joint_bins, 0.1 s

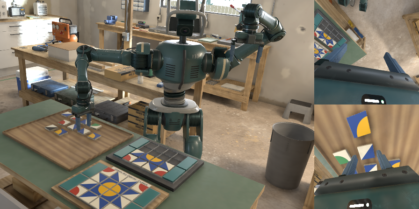R joints 90 108 -111 117 -100 72 -41, 255 -496 46, 0 0 -100, 78 -62 0, 57. L joints 157 47 -118 99 -45 107 -132, 349 242 458, 1 0 -100, 0 100 0, 110. Torso joints 425. Base. Camera 1681 -238 750, -93 7 -37, 5 100 7

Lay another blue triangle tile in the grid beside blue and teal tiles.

127 127 126 127 127 125 129 133 128 128 128 128 128 128 128 255 128 128 128 128
